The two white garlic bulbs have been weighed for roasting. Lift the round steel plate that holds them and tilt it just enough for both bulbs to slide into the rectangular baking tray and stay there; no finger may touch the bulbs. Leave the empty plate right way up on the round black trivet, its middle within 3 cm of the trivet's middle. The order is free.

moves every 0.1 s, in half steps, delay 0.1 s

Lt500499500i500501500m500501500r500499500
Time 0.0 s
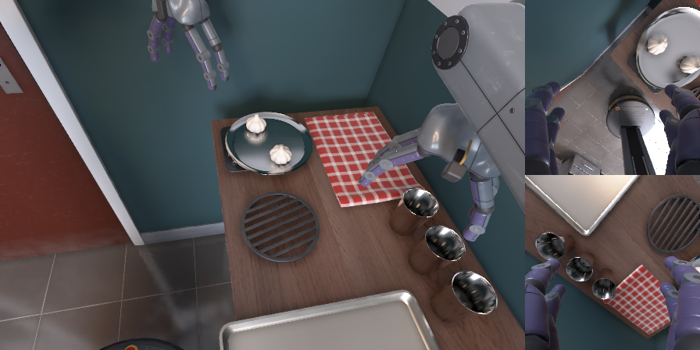C552 R572603322500600500417500556151t522413676i522587676m478587676r478413676e561551215 L463603409500600500583500444151t522588676i522412676m478412676r478588676e367551365

Lt500491500i500509500m500509500r500491500
L501500498500498500500t500488500i500512500m500512500r500488500
L505500496501494498500t500489500i500511500m500511500r500489500
L509500492500490497500t500493500i500511500m500511500r500489500
L513500489501488496500t500495500i500511500m500511500r500489500
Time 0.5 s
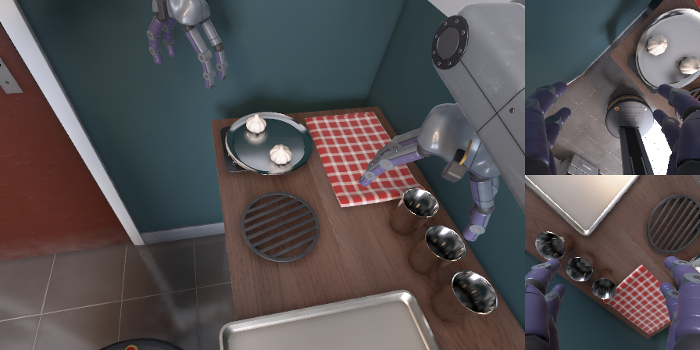C552 R572603322500600500417500556151t522413676i522587676m478587676r478413676e561551215 L464603409501600500585499447129t522574676i522426676m478426676r478575676e367551365

L517500487501486496500t500495500i500511500m500511500r500489500
L518504486499486494500t500494500i500511500m500511500r500489500
L516508485499486494500t500493500i500511500m500511500r500489500
L516516485501484496500t500492500i500511500m500511500r500489500
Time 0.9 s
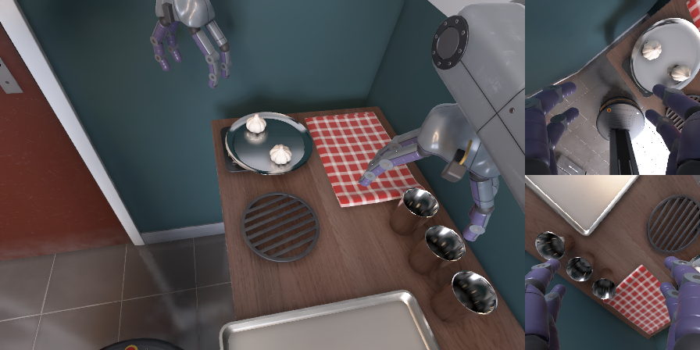C552 R572603322500600500417500556151t522413676i522587676m478587676r478413676e561551215 L467604406504600500590496456108t522567676i522439676m478439676r478561676e367552365

L518522486501484496500t500491500i500511500m500511500r500488500
L518528486498486496500t500491500i500512500m500512500r500488500
L518532486499486494500t500491500i500512500m500512500r500488500
L519534484499486494500t500491500i500512500m500512500r500488500
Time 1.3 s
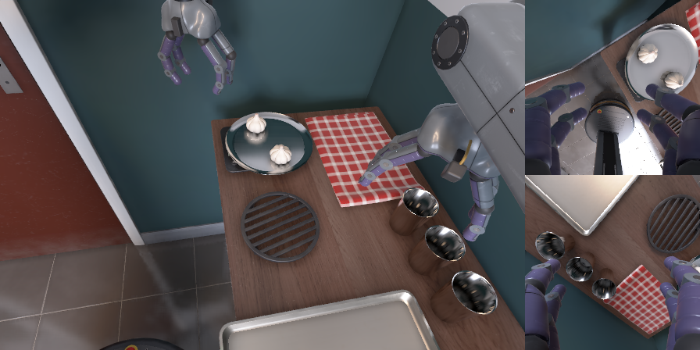C552 R572603322500600500417500556151t522413676i522587676m478587676r478413676e561551215 L471609403507600501594493467083t522556676i522453676m478453676r478546676e368554365

L518534486499484494500t500491500i500512500m500512500r500488500
L518534486499484494500t500489500i500512500m500512500r500488500
L518534486499486494500t500488500i500513500m500513500r500487500
L517534483498486496500t500488500i500513500m500513500r500487500
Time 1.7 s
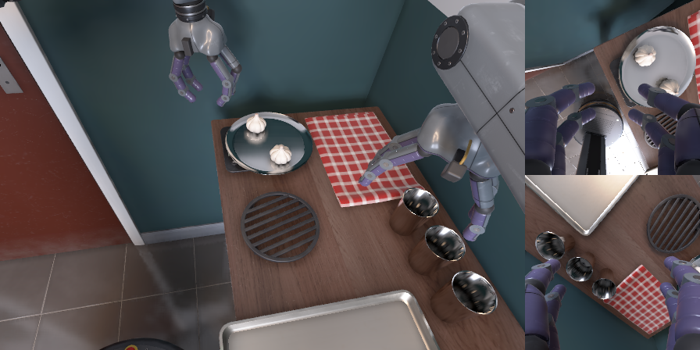C552 R572603322500600500417500556151t522413676i522587676m478587676r478413676e561551215 L476617399511599501597489479056t522543676i522468676m478468676r478532676e368558366

L517534483498486496500t500487500i500507500m500507500r500493500
L518534486499486494500t500487500i500506500m500506500r500494500
L518534486499486494500t500487500i500504500m500504500
L517534487499484494500t500496499i500509498m500509498r500491498
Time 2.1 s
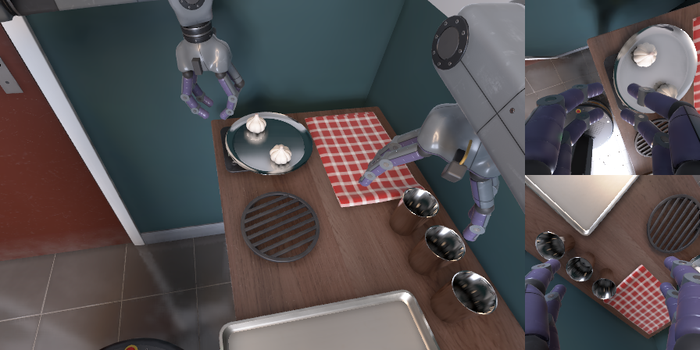C552 R572603322500600500417500556151t522413676i522587676m478587676r478413676e561551215 L480625396514599502598486490029t522527676i522478676m478478676r478522676e369561366

L513534489499484494500t500488495i500521492m500521492r500480492
L509532492499486494500t500495498i500505498m500505498r500495498
L504528495496486495500t500499501i500493502m500493502r500507502
L501524498496486495500r500511504
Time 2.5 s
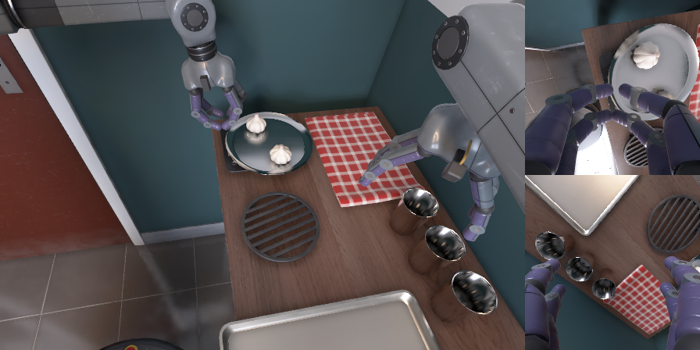C552 R572603322500600500417500556151t522413676i522587676m478587676r478413676e561551215 L483632394518598502598482501007t522517674i522491672m478490673r478510673e368564365

L500516500499486494500
L498510499500490497500
L498506499498496499500
L500502500498498499500
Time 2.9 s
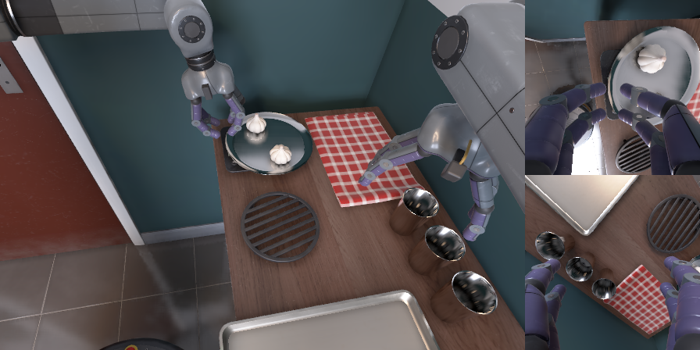C552 R572603322500600500417500556151t522413676i522587676m478587676r478413676e561551215 L483635394520598502597480510020t522520676i522481676m478481676r478519676e367565365

hold
hold
L500500500r500499500
L502506501t500495500i500504500m500504500r500495500
L503514502
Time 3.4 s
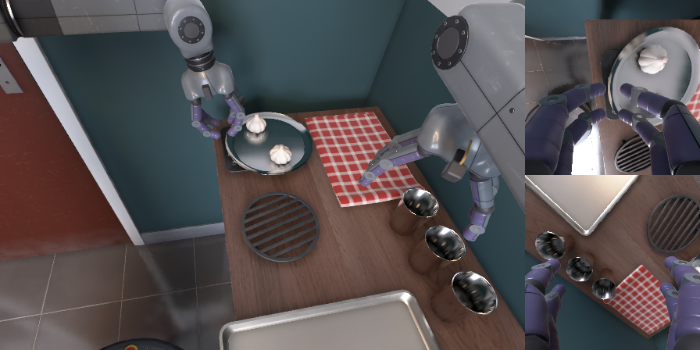C552 R572603322500600500417500556151t522413676i522587676m478587676r478413676e561551215 L483636394521598502597479511020t522520676i522481676m478481676r478519676e367566365

L504528505t500495500i500505500m500505500r500495500
L507542508t500495500i500505500m500505500r500495500
L506548505t500496500i500505500m500505500r500495500e510510500
L502544501t500496500i500505500m500505500r500495500
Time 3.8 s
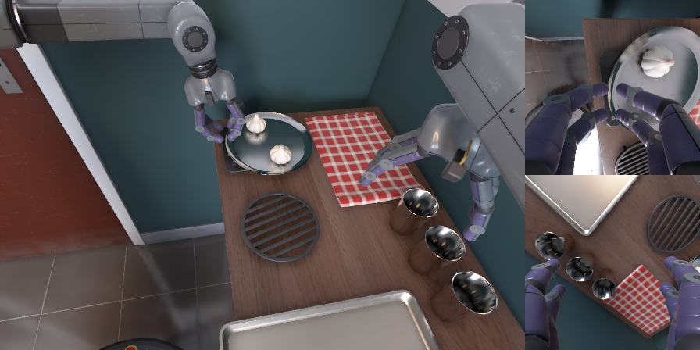C552 R572603322500600500417500556151t522413676i522587676m478587676r478413676e561551215 L484643395520598502597480511007t522513676i522486676m478486676r478513676e369568365

L500526500t500496500i500505500m500505500r500495500
L500512500t500496500i500505500m500505500r500495500
L499504502t500500499i500501500m500501500r500498500
L498504503t500498498i500505497m500505497r500494497
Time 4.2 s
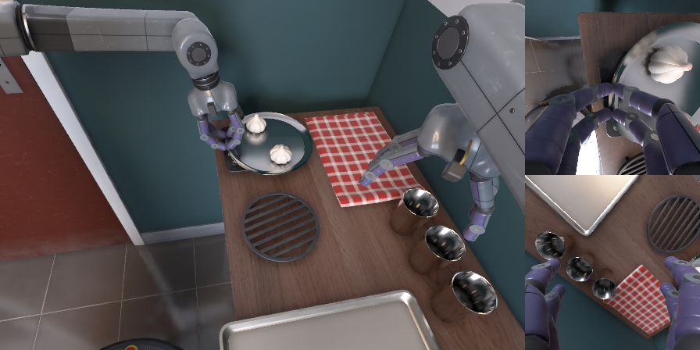C552 R572603322500600500417500556151t522413676i522587676m478587676r478413676e561551215 L484648395521598502597479511000t522508676i522491676m478491676r478509677e370569365

L492504514t500497498i500507496m500507496r500492496
L485504527i500506497
L475504537t500497499
L466504539
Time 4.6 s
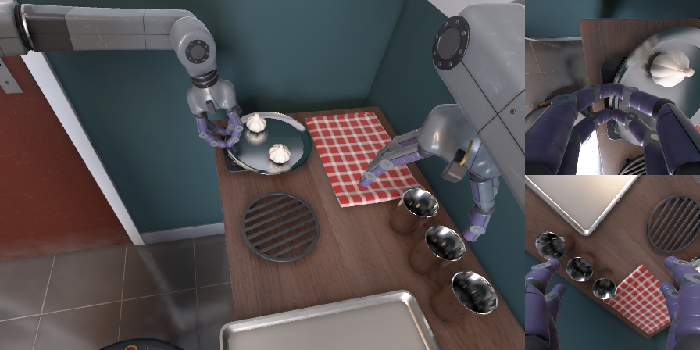C552 R572603322500600500417500556151t522413676i522587676m478587676r478413676e561552215 L483648399521598502597479511000t522507674i522497673m478492675r478508675e368569365

L460504538
L456504532
L458504524
L463504517
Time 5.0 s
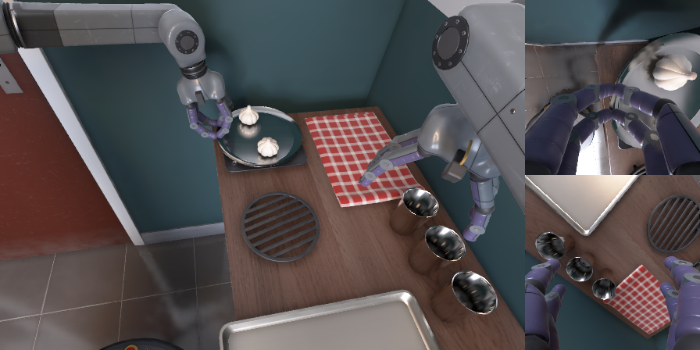C552 R572603322500600500417500556151t522413676i522587676m478587676r478413676e561552215 L474648406521598502597479511000t522509675i522494674m478493674r478506675e363569364

L473506510
L484506505
hold
hold
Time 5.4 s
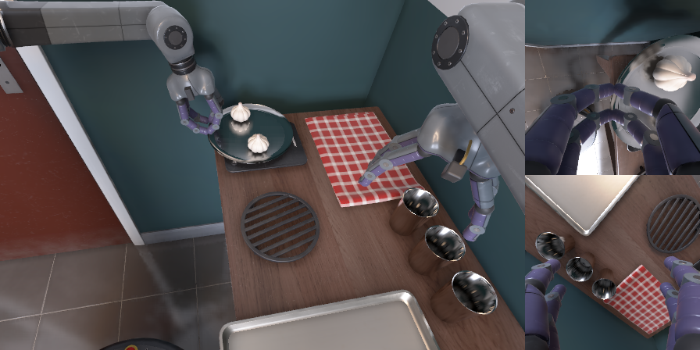C552 R572603322500600500417500556151t522413676i522587676m478587676r478413676e561552215 L470648408521598502597479511000t522509675i522494674m478494674r478506675e360569364

hold
L497504500t500497498i500502499m500502499r500497498
L498502499501500498500t500502500i500496501m500496501r500504500
L498504496502500487500t500508500i500489501m500489501r500511501
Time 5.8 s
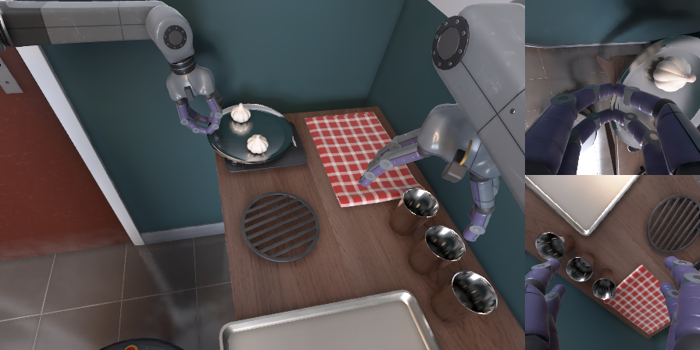C552 R572603322500600500417500556151t522413676i522587676m478587676r478413676e561552215 L470648408521598502597479511000t522510675i522494674m478493674r478506675e359569364

L500504493502500477500t500509501i500487502m500488502r500513502
L500504493504500468500t500509500m500490501r500510501
L502504491505500464500t500504501m500495501
L503508490504500461500t500501500
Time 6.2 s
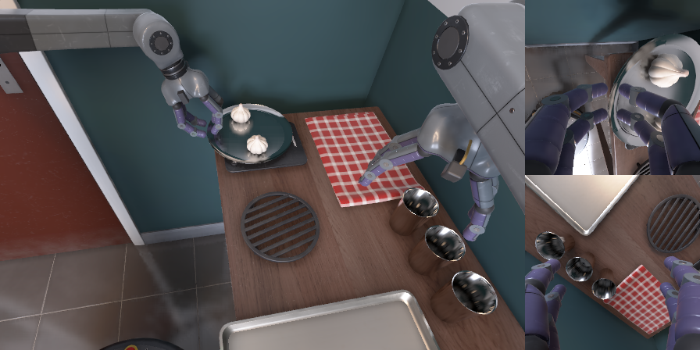C552 R572603322500600500417500556151t522413676i522587676m478587676r478413676e561552215 L471649407539592505591461510019t522520676i522481676m478481676r478519676e347573360

L504508491504500461500
L503512490503500462500
L504510491503500462500
L502510494504500471500
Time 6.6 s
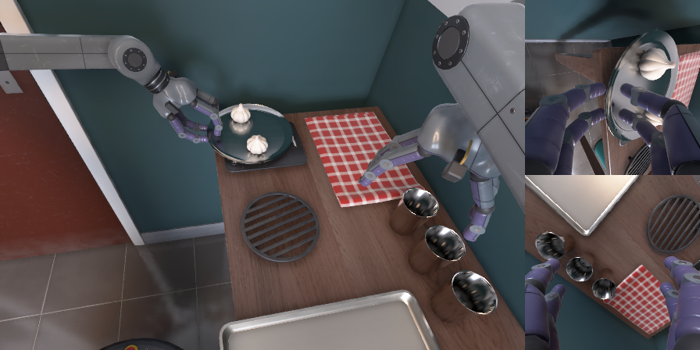C552 R572603322500600500417500556151t522413676i522587676m478587676r478413676e561552215 L472650405563578507577437509020t522520676i522480676m478480676r478520676e336578354

L500506497503500482500
L500502500502500491500
hold
hold
